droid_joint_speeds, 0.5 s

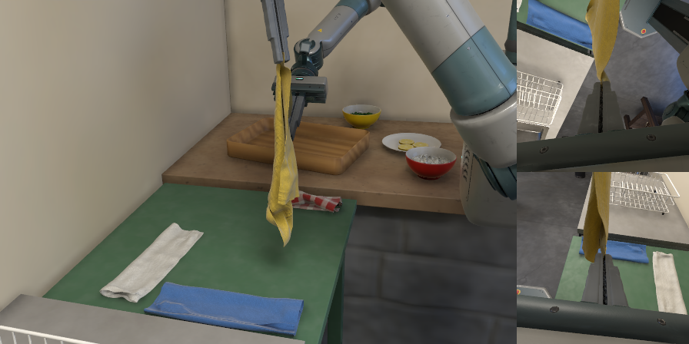R joints 133 43 -139 122 3 24 -89, 511 -51 295, 2 85 -53, 100 -2 0, 2. L joints 147 10 -122 82 -34 110 -4, 483 110 505, -22 32 -92, -83 -55 1, 2. Torso joints 748. Base. Camera 241 1066 694, 27 -88 -39, -96 -28 -4

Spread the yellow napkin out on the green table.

[0.42, -0.05, -0.17, 0.01, -0.43, 0.31, 0.55, 1.00, -0.01, 0.16, 0.18, 0.32, -0.20, -0.20, -0.33, 1.00, 0.000, 0.000, 0.000, 0.000]
